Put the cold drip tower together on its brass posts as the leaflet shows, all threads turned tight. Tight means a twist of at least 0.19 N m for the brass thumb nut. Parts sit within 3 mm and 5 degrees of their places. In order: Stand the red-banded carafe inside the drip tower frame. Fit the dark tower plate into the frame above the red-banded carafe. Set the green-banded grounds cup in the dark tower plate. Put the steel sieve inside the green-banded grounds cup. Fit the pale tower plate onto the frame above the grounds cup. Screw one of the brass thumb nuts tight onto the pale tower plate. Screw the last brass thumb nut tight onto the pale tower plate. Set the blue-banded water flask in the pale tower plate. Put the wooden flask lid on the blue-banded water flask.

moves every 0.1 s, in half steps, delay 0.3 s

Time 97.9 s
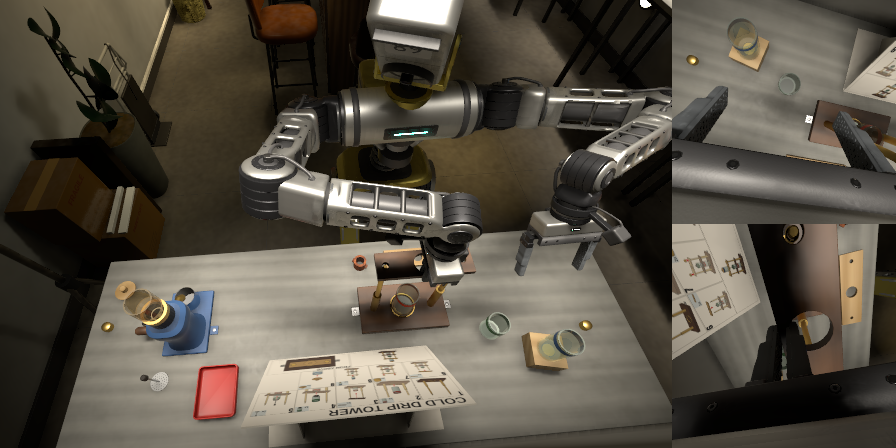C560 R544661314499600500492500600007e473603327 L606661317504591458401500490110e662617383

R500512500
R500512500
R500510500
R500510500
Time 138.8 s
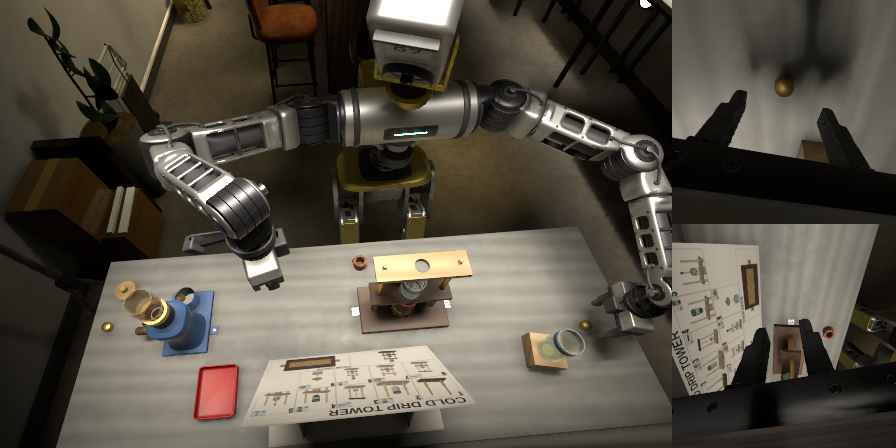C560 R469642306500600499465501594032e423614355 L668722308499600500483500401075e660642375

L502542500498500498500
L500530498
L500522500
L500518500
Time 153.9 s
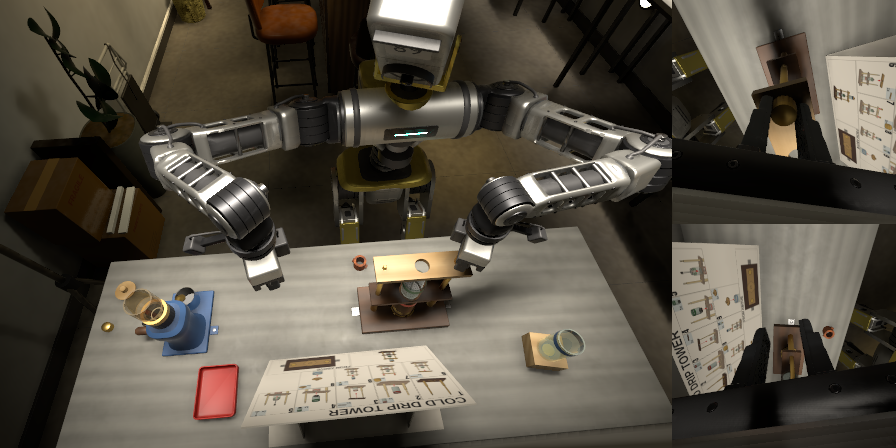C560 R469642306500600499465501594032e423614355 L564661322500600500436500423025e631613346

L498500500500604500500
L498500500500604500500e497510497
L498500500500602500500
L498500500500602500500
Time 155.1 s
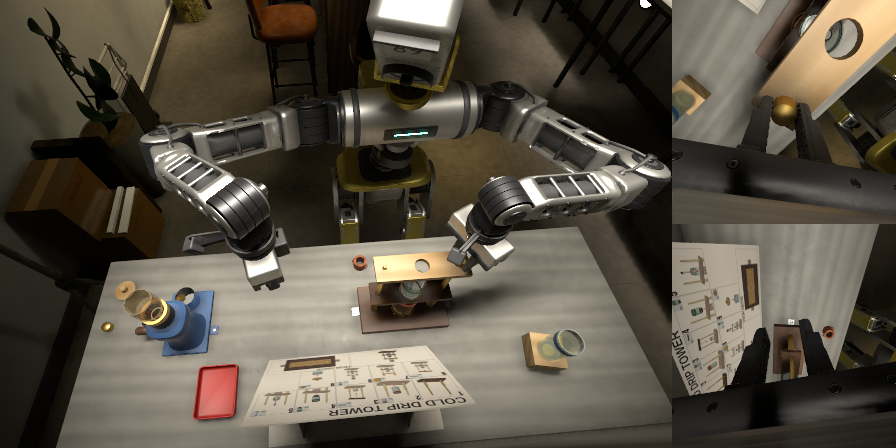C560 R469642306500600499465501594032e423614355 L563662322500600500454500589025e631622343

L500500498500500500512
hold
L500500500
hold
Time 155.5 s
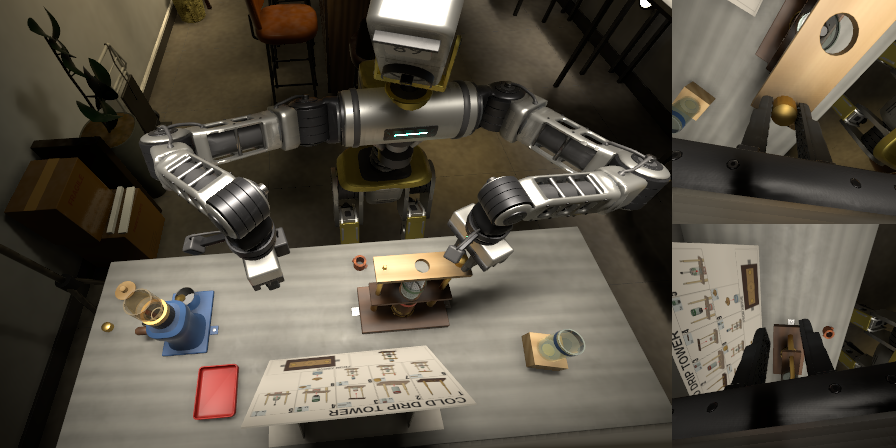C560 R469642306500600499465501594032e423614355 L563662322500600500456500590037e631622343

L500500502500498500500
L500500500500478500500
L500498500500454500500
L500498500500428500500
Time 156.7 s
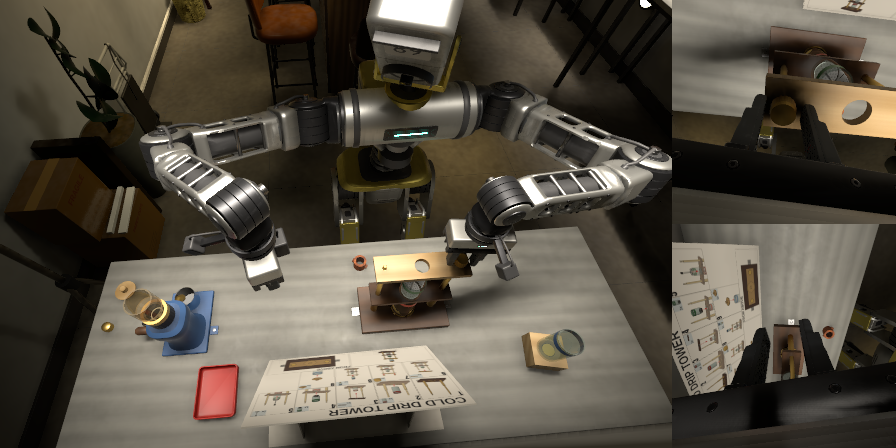C560 R469642306500600499465501594032e423614355 L563661322500600500401500484037e631617344

L500500500500398500500
L500500500500398500500e501482506
L500498500498396500500
L500500500498396500500
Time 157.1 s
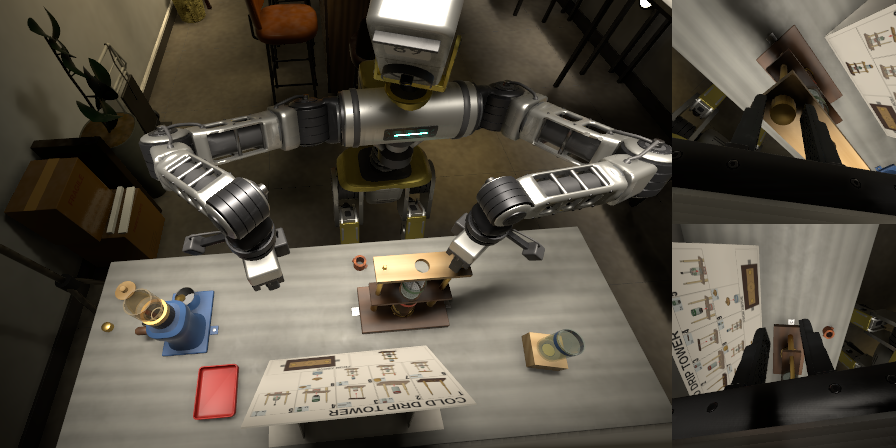C560 R469642306500600499465501594032e423614355 L563661322501600500440501420037e631614345

L500500500500398500500
L500500500500398500500e499480506
L500500500500398500500
L500500502500398500500
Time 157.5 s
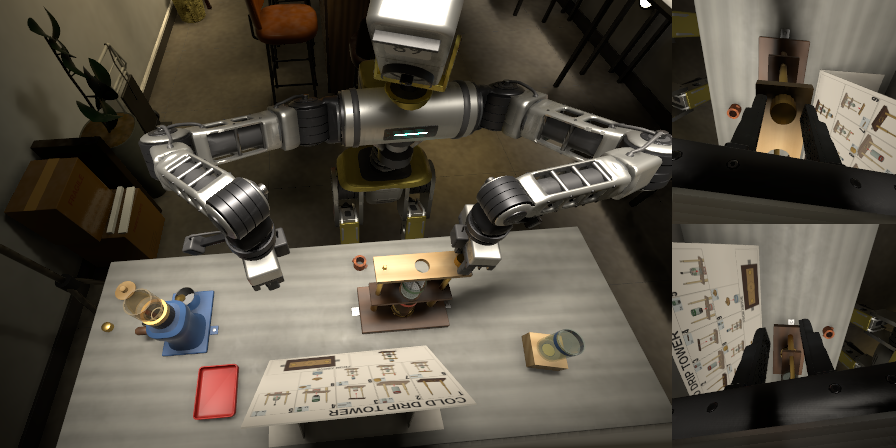C560 R469642306500600499465501594032e423614355 L563661322500600500523500403037e631610346

L500500500500398500500
L500500500500398500500e496476509
L500500500498398500500
L500500500498398500500
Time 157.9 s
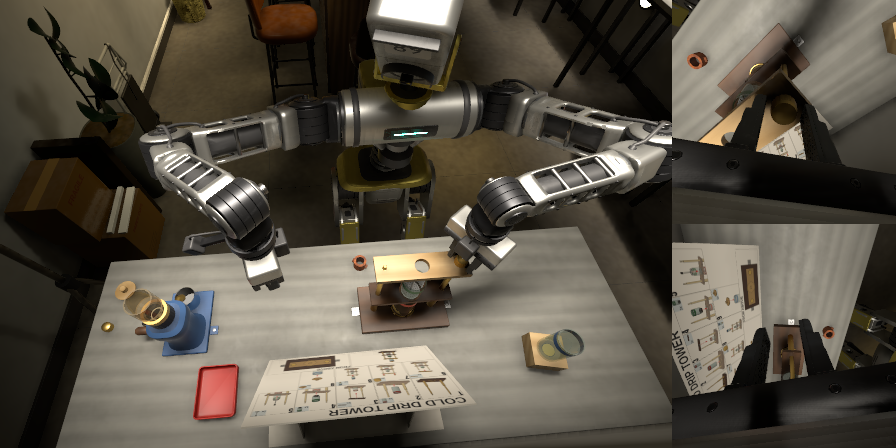C560 R469642306500600499465501594032e423614355 L563661322500600501579500438037e631607348

L500500500500398500500
L500500500500398500500
L500500500500398500500e494476510
L500500500500398500500
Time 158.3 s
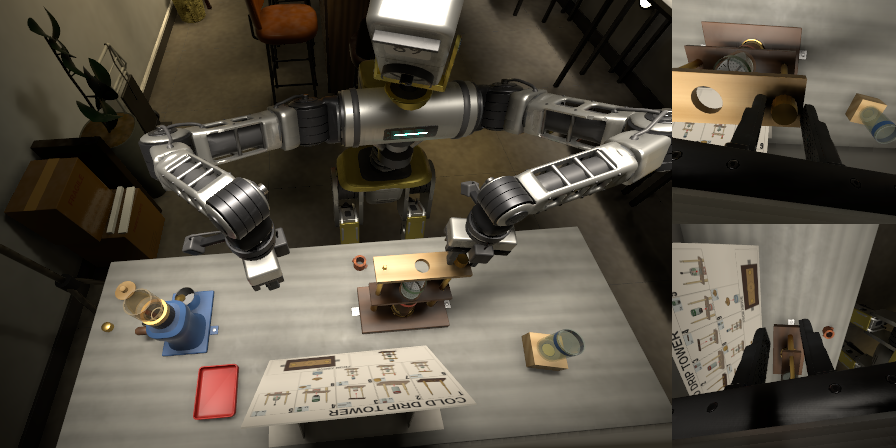C560 R469642306500600499465501594032e423614355 L563661322500600500599500510037e630602350

L500500500500398500500
L500500500500398500500
L500498500500398500500
L500500500500412500500e489474513
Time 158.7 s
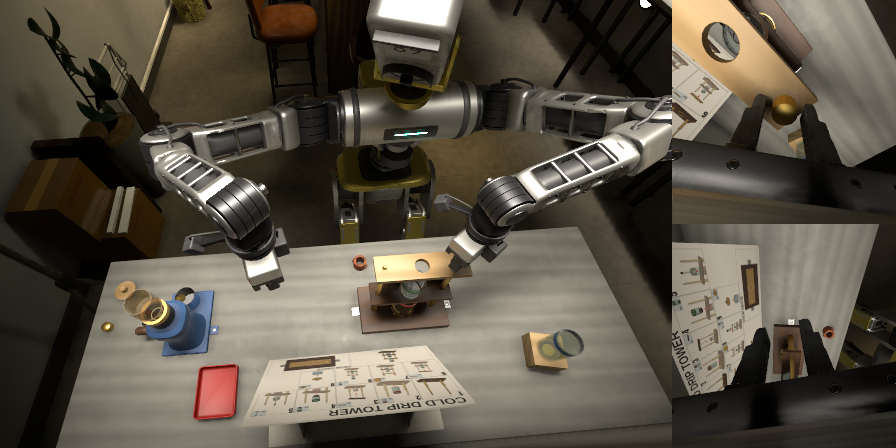C560 R469642306500600499465501594032e423614355 L563661322500600500564500577037e629597352

L500500500500430500500
L500500500500458500500
L500500500500484500500
L500500500
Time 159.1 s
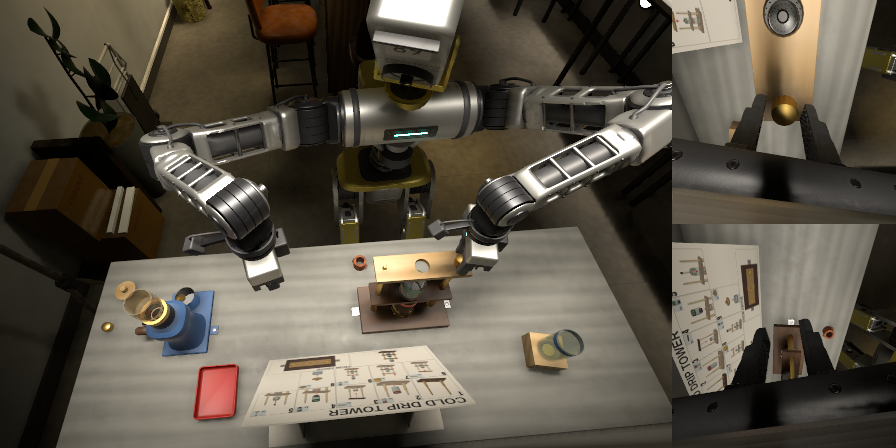C560 R469642306500600499465501594032e423614355 L563661322500600500500500600037e626592354

hold
L500500500500500500463
hold
hold
hold
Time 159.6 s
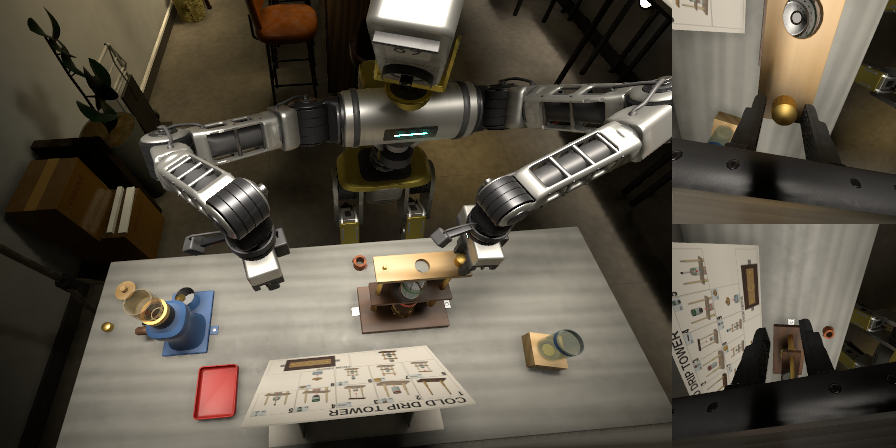C560 R469642306500600499465501594032e423614355 L563661322500600500497500600037e626591354

L500500498498502500500
L500500498498522500500
L500500498500548500500
L500500498500572500500
L500500498500590500500
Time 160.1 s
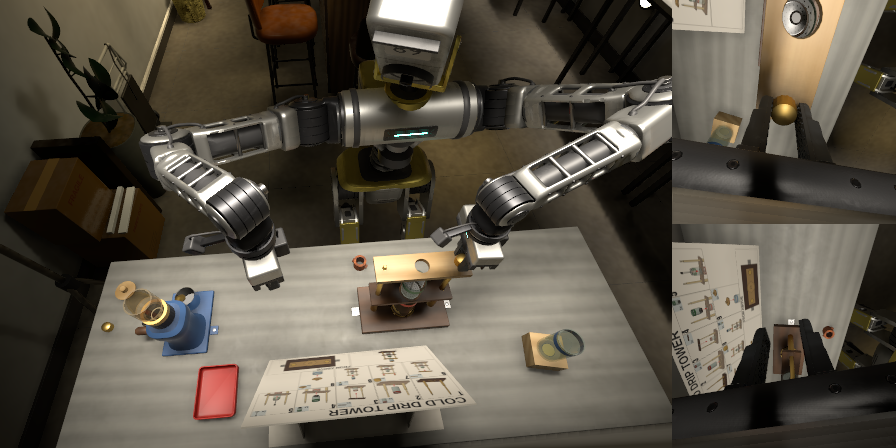C560 R469642306500600499465501594032e423614355 L563661322500600500499500600025e627592354

L500500498500600500500
L500500498500604500500
L500500498500604500500
L500500498500602500500e504518491
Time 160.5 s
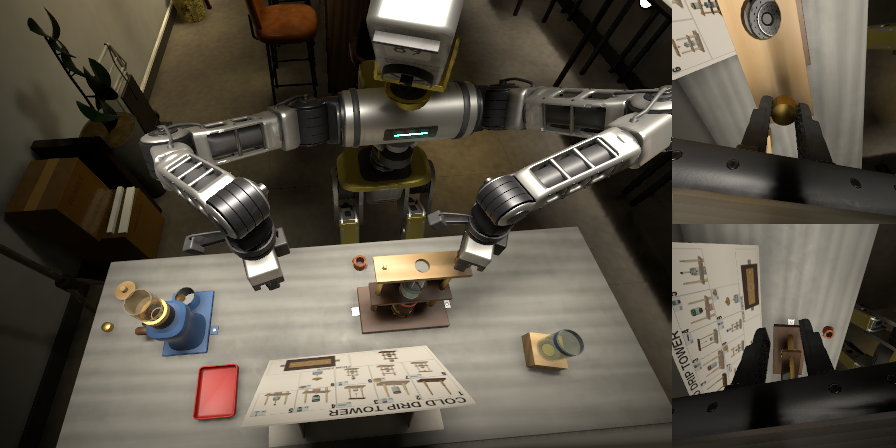C560 R469642307500600499465501594032e423614355 L563661322500600500554500584025e628597352

L500500498500602500500
L500500498500604500500
L500500498500604500500
L500500498500604500500
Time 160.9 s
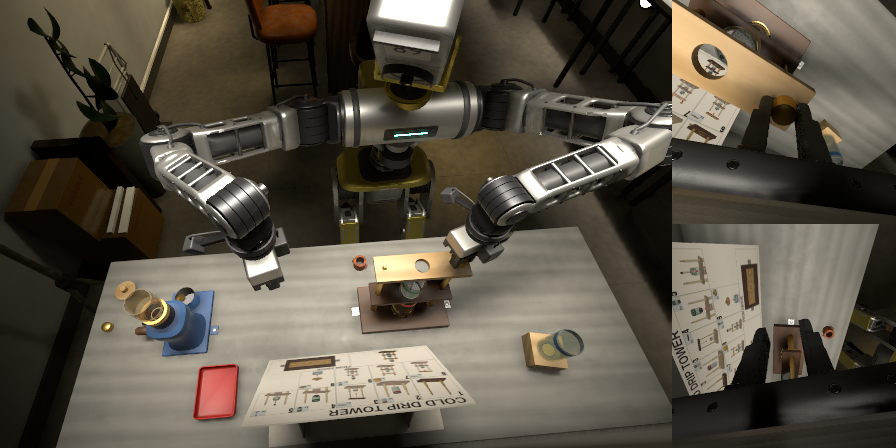C560 R469642307500600499465501594032e423614355 L563661322500600500599500514025e630601350

L500500498500604500500e501516494
L498500498500602500500
L498500498500602500500
L498500498500604500500
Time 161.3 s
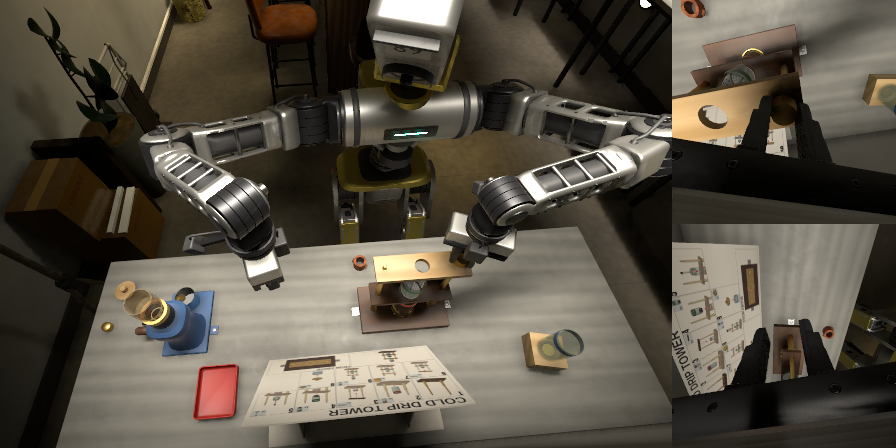C560 R469642306500600499465501594032e423614355 L564661322500600500586500449025e631606348

L498500498500604500500
L498500498500604500500e499512494
L498500498500604500500
L498500498500604500500
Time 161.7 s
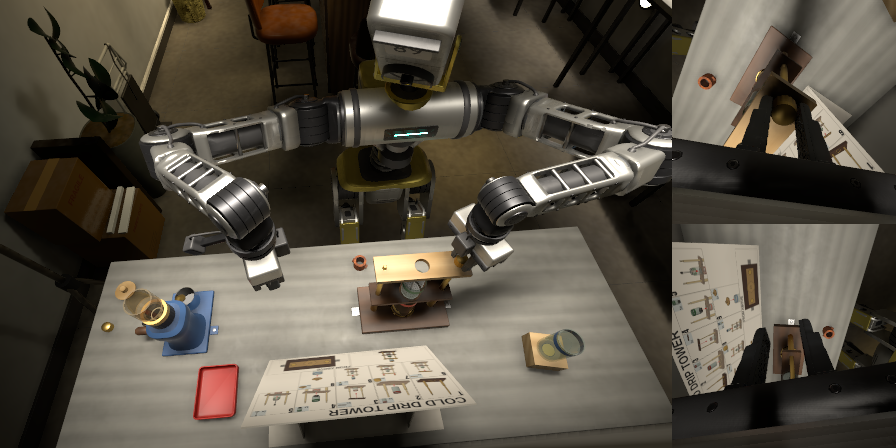C560 R469642306500600499465501594032e423614355 L564662322500600500526500403025e631611347

L498500498500602500500
L498500498500602500500
L498500498500604500500
L498500498500604500500e497508497
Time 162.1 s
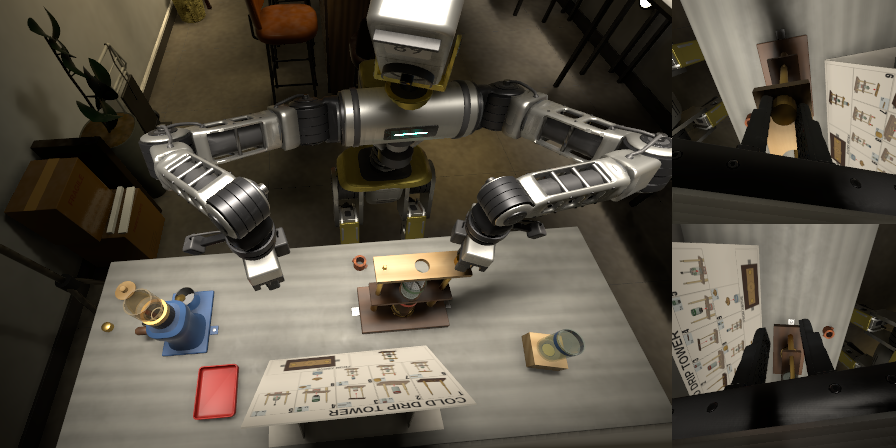C560 R469642306500600499465501594032e423614355 L564662322500600500451500413025e631614345

L498500498500604500500
L498500498500604500500
L498500498500604500500
L498500498500604500500
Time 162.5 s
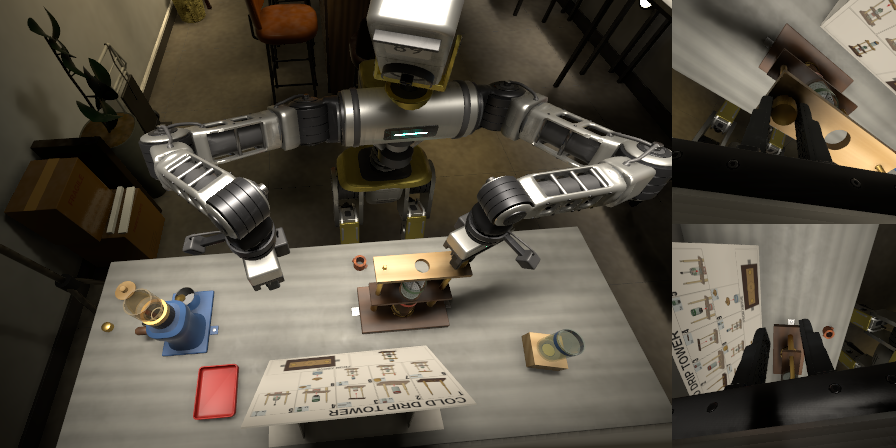C560 R469642307500600499465501594032e423614355 L564662322500600500404500471025e631617345

L498500498500602500500
L500500498500602498500e497508497
L500500498500590498500
L500500498500572500500
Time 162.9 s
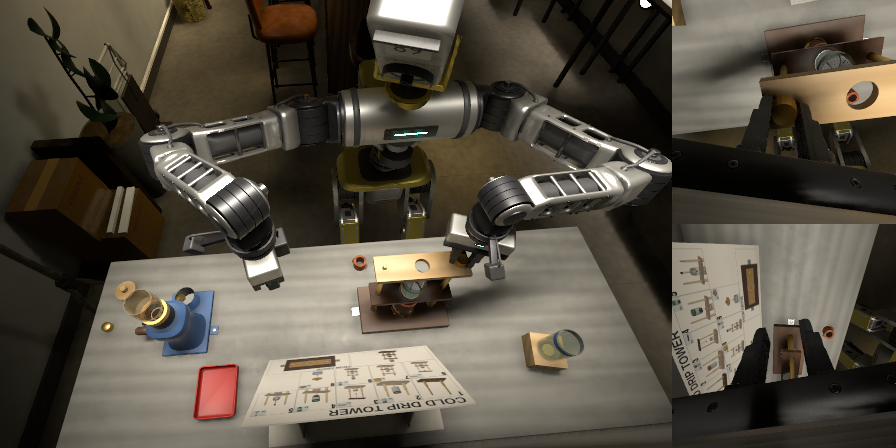C560 R469642306500600499465501594032e423614355 L564662322500600500416500554025e631620344

L500500498500544500500
hold
hold
L500500498500500500512
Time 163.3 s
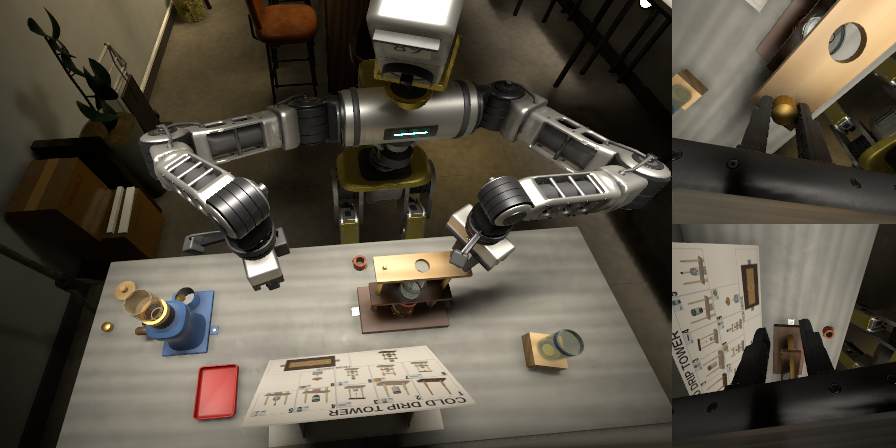C560 R469642307500600499465501594032e423614355 L563662322500600500453500588025e631622343

hold
hold
hold
L500500502500498500500
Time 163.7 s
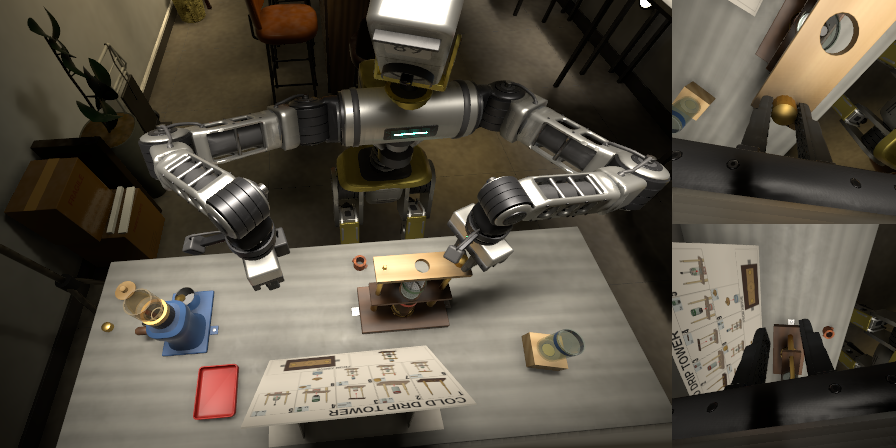C560 R469642306500600499465501594032e423614355 L563662322500600500456500590037e631622343

L500500502500480500500
L500500500500454500500
L500500500500428500500
L500500500500408500500e501484504
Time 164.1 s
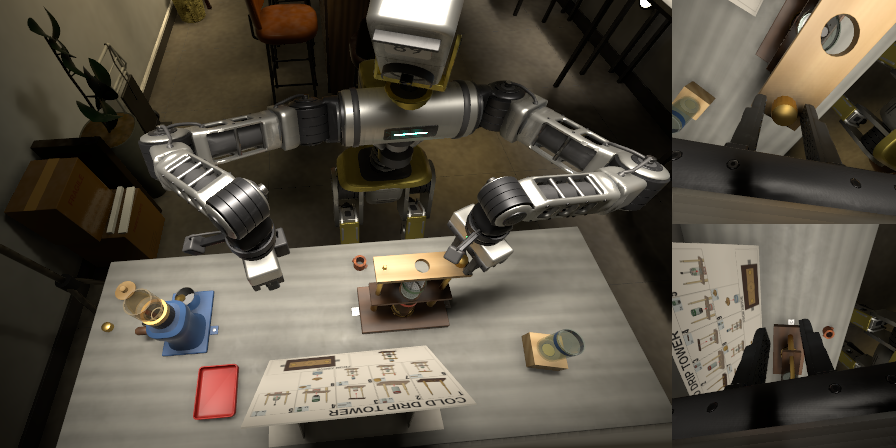C560 R469642306500600499465501594032e423614355 L563662322500600500450500587037e631622343

L500500500500400500500
L500500500500398500500
L500500500500398500500
L500500500500398500500
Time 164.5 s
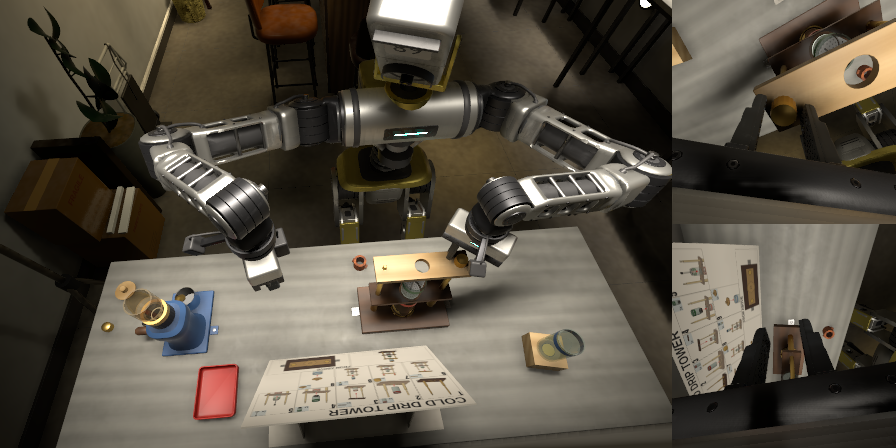C560 R469642306500600499465501594032e423614355 L563662322500600500408500540037e631619344

L500500500500398500500e501480506
L500500500500398500500
L500500500500398500500
L500500500500398500500
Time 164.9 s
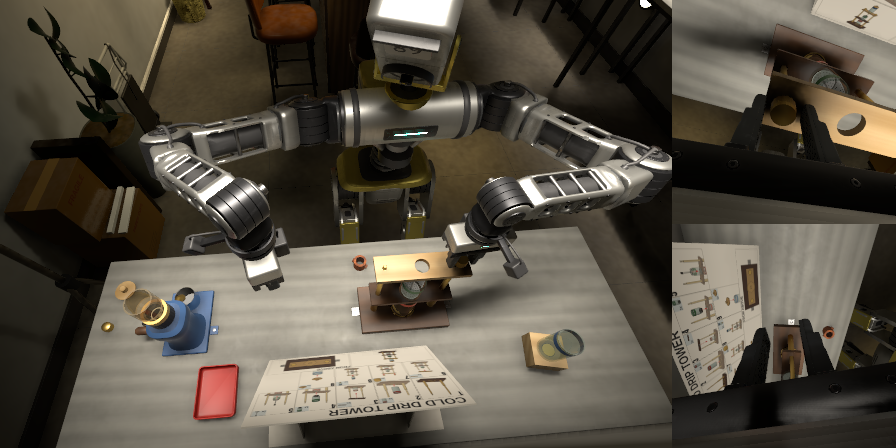C560 R469642306500600499465501594032e423614355 L563662322500600500410500457037e631616345

L500500500500398500500
L500498500498398500500
L500500500498398500500e500476508
L500500500500398500500
